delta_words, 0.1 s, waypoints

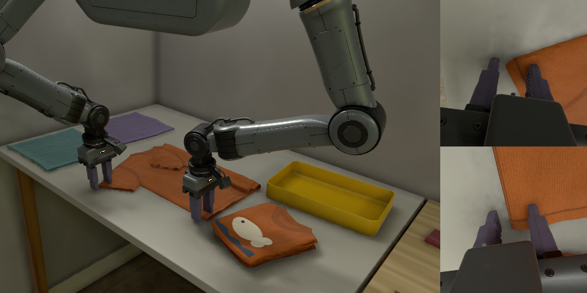R -11 593 918, 4 100 5, 63 -7 77, 36. L -309 594 1049, 4 100 5, 63 -6 78, 36. Base. Camera 612, 2 40 92, 100 -6 0

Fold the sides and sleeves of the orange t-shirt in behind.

R down 4 L down 3 tipaway 0 B500500499
